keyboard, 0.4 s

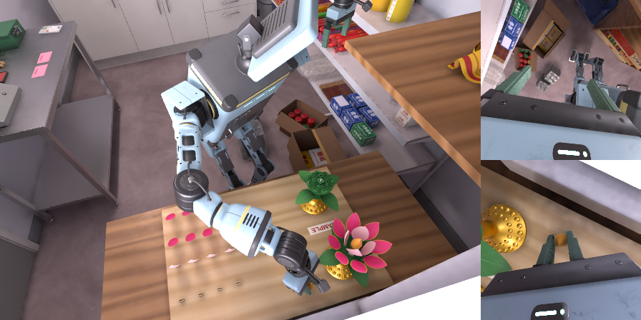R 147 847 146, 33 91 -24, -60 0 -80, 24. L 331 549 974, 0 100 0, -76 0 -65, 110. Base. Camera 890, -6 81 59, 100 7 0

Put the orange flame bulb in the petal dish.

R> a25 r43 w45 q9 x2
